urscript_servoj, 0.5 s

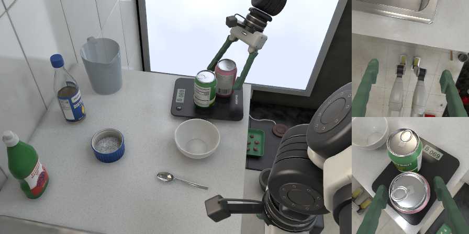R joints 92 87 -67 99 -57 18 56, 538 -526 89, 37 44 -82, 77 -64 0, 94. L joints 147 13 -90 115 -84 27 -166, 430 59 245, 0 0 -100, 0 -100 0, 124. Torso joints 422. Camera 530 294 821, 13 -65 -75, -98 -18 -1
servoj([1.5985, 1.5144, -1.1669, 1.7351, -0.9894, 0.3206, 0.9839]) # right
rq_move(63) # right
servoj([2.5708, 0.2207, -1.5637, 2.0144, -1.4614, 0.4716, -2.8897]) # left
rq_move(0) # left
set_torso([0.422])

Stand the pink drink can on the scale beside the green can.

servoj([1.6547, 1.5870, -1.0850, 1.7512, -1.1253, 0.3928, 0.9674]) # right
